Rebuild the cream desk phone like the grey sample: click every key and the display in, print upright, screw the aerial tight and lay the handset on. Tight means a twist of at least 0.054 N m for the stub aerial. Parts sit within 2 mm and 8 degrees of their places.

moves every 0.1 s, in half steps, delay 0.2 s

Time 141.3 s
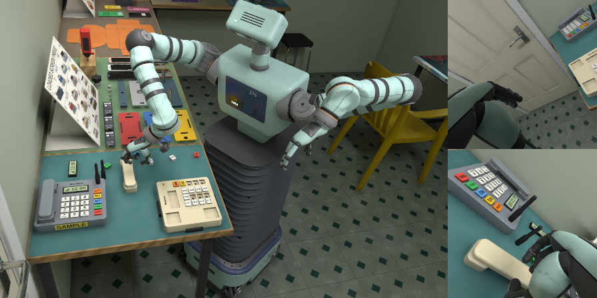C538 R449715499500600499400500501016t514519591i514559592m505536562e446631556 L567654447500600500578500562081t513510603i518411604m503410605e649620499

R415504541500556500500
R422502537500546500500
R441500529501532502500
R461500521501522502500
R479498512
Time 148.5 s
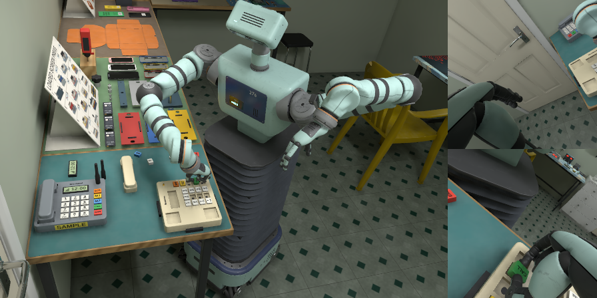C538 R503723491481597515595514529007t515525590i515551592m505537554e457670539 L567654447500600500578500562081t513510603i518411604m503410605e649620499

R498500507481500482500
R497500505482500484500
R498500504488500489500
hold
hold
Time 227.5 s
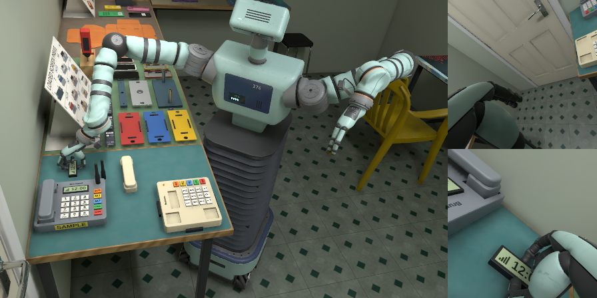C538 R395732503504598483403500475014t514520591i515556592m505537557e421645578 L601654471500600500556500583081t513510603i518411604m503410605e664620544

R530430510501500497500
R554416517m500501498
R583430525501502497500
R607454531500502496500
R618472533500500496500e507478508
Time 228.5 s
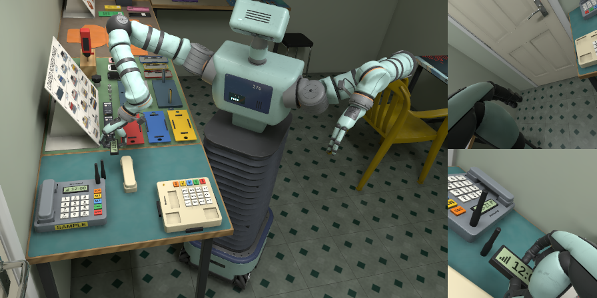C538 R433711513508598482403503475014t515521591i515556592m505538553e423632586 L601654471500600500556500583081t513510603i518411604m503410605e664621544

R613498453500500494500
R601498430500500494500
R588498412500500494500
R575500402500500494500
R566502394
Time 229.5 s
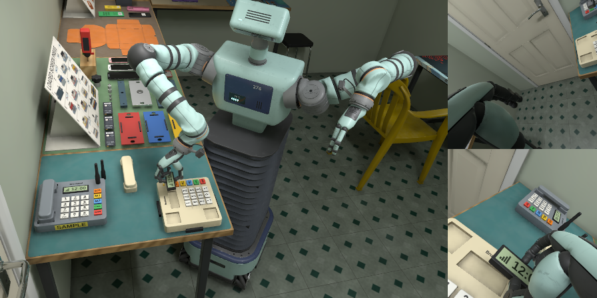C538 R484715473516597482403511477014t515520591i514556592m505538553e455639534 L601654471500600500556500583081t513510603i518411604m503410605e664621544

R499520498
R498508501499500498500
hold
hold
hold
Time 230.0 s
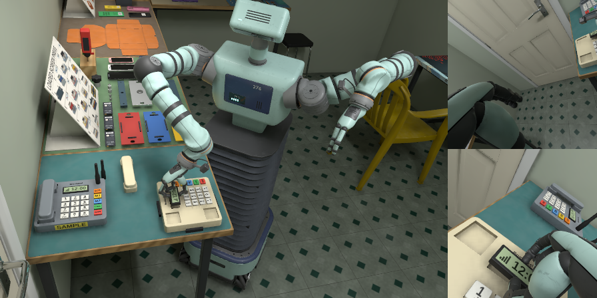C538 R486721469517597482404512477014t515520591i514556592m505538553e457643532 L601654471500600500556500583081t513510603i518411604m503410605e664621544

R499496503498494501500
R497498503499492503500
R497502503
R499506503500498500500
R499506503
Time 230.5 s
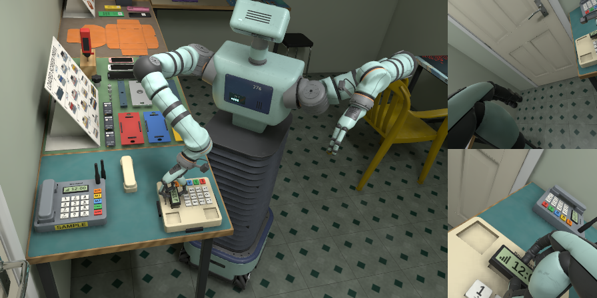C538 R486721469516597482404511473014t515520591i514556592m505538553e456643532 L601654471500600500556500583081t513510603i518411604m503410605e664621544

R499504503
R498502505
R497500508
R498498507504500500500
R499498503507500502500
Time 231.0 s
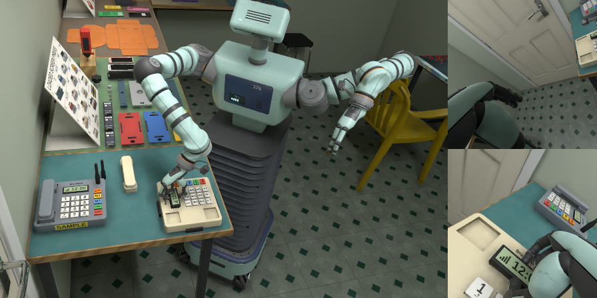C538 R486723470516597482404511473014t515520591i514556592m505538553e456644532 L601654471500600500556500583081t513510603i518411604m503410605e664621544

R498498501507500502500
R498498501505500502500
R496498501
R496498501
R497500503498500507500
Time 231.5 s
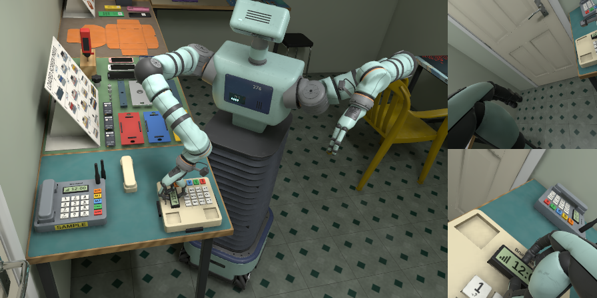C538 R486724470515598487404511473014t515521591i514556592m505538553e458644531 L601654471500600500556500583081t513510603i518411604m503410605e664621544

R499502503496500512500
R499500503497500510500
hold
hold
Rt500505498i501494498
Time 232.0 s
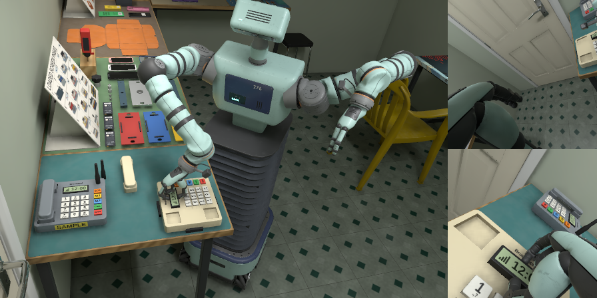C538 R486724470508599486404504473014t515520591i515556592m505538553e460643530 L602654471500600500556500583081t513510603i518411604m503410605e664621544

Rt500501500i500499500
Rt500499500i500501500
Rt500498500i500502500
Rt500497500i500503500
Rt499497500i499503500
Rt499496500i499503500
hold
Ri500501500
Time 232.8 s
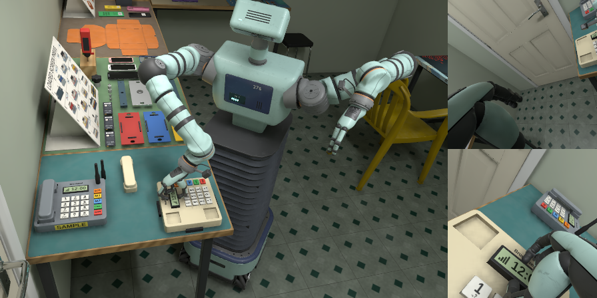C538 R485724470508599486404504473020t515516592i514559592m505538553e460643530 L601654471500600500556500583081t513510603i518411604m503410605e664621544

Rt500502499i500501499m500499504
R500492504498500501500m500500505
R500482504497502503500m500500505
R501478502496502506500t500506500i501494500m500499506
R503484501498500505500t500511500i501488501m500499505
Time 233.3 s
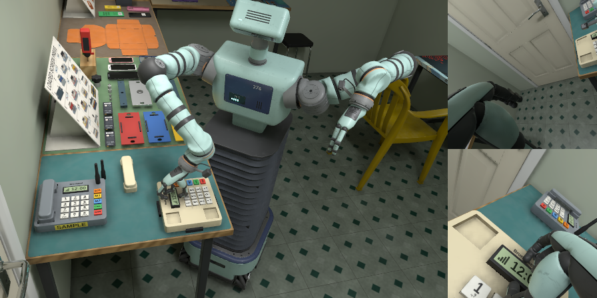C538 R485723470508599485404504473021t514516591i514561591m505537557e460643530 L601654471500600500556500583081t513510603i518411604m503410605e664621544

R503492501499500503500t500511500i501488500
Rt501509500i501495500
Ri501496500
Rt500503500i500499500
R499498503t499495499i500495499
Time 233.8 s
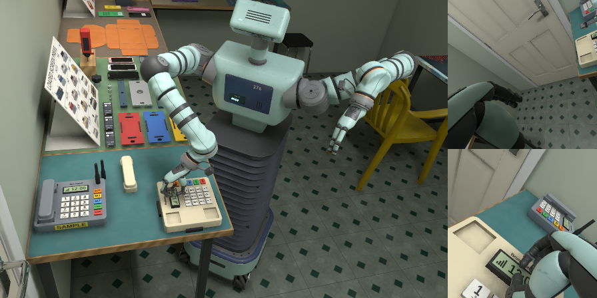C538 R486721469505599484404500474003t515528591i515550592m505536562e462641530 L601654471500600500556500583081t513510603i518411604m503410605e664621544

R499502503t500496500i500499500
R499508503t500502500
R499512503t501504498i501497498m500500499
R499514503t501508496i501493496m500500497
R499518503t501509495i502491495
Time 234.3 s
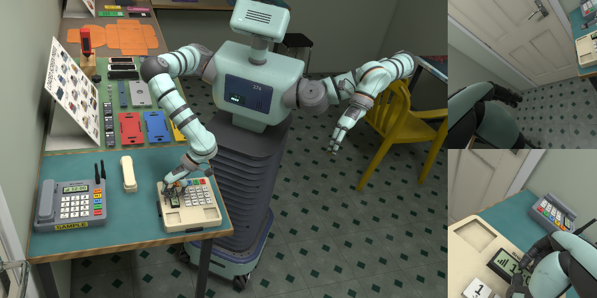C538 R486722469505598483404500474001t515528590i516547591m505536562e462642529 L601654471500600500556500583081t513510603i518411604m503410605e664621544

R499520503t501507497m500500497
R498520501t500505499i500497500m500500497
R498520501t500504500i499498501
Ri499499501m500500497
Rt500502501i499500501
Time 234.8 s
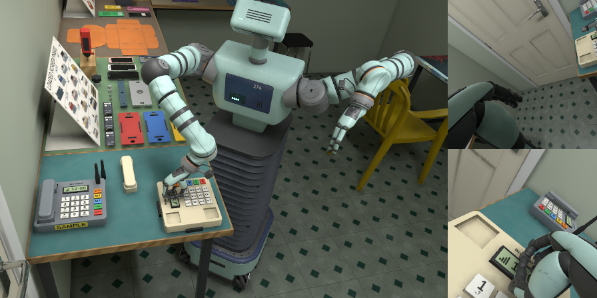C538 R486725469505598483404500474000t515533587i517542587m505536557e462644529 L602654471500600500556500583081t513510603i518411604m503410605e664621544

Rt500501502i499501502m500500497
Rt500500502
R497510503t500499502i499502502m500500499
R497502503t500495503i499506503m500500502
R497486503t499492504i498511504m500500506
R499464503t499490503i498512503
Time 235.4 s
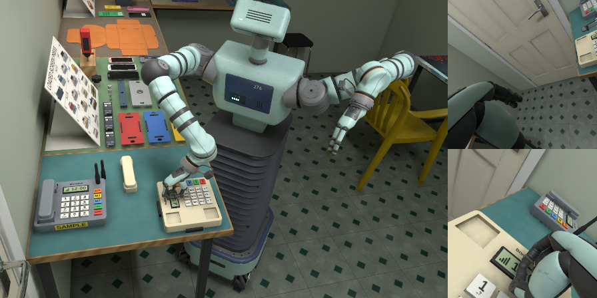C538 R486725469505598483404500474000t515533587i516543588m505536554e462644529 L602654471500600500556500583081t513510603i518411604m503410605e664621544

R501454504
R500458504m500500502
R500470504m500500503
hold
hold
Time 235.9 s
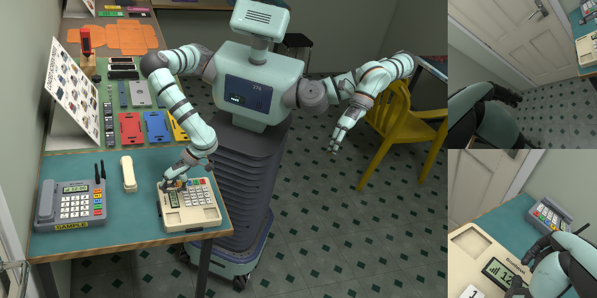C538 R486716470505598483404500474010t514523590i514556591m505536560e462638531 L601654471500600500556500583081t513510603i518411604m503410605e664621544

hold
hold
hold
hold
R498496505
hold
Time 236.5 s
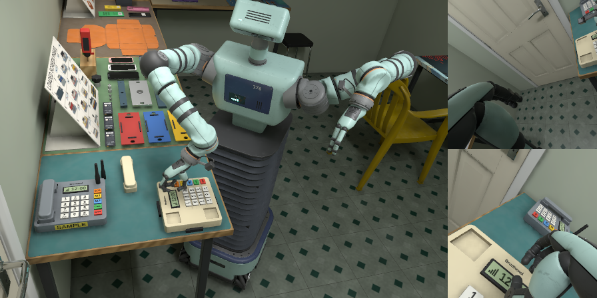C538 R486716470505599484404500474010t514523590i514556591m505536563e462637531 L601654471500600500556500583081t513510603i518411604m503410605e664621544

hold
R499498503
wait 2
Rt500498504i500503505m500500503
Rt500489511i498513512m499502517
Rt501478514i503525513m499520535
Rt500473510i505528507m500547538
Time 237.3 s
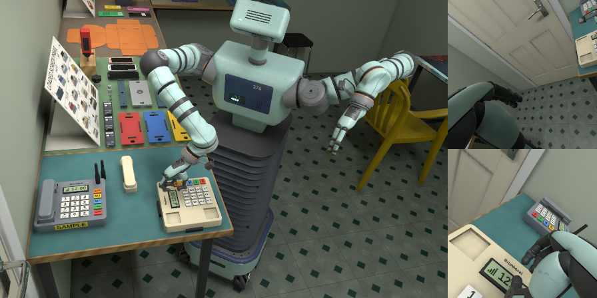C538 R486716470505599484404500474011t514523591i514557592m505536563e462637531 L601654471500600500556500583081t513510603i518411604m503410605e664621544

Rt499476503i505517502m500546526
Rt498486499i504509499m501536509
Rm501517500
hold
Ri501501500
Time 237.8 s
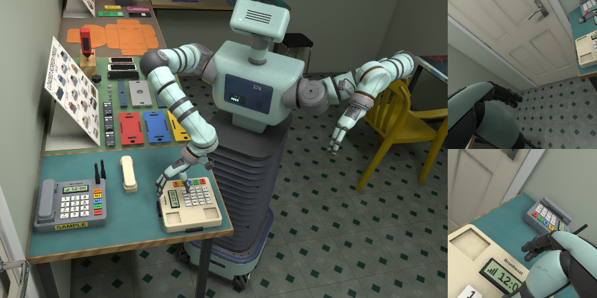C538 R486716470505599484404500474080t514492604i518587605m505582606e462637531 L601654471500600500556500583081t513510603i518411604m503410605e664621544

hold
hold
hold
R499478503501502502500t500508501i500496501m500495500
R493458505501504502500t500514501i500490501m500490500
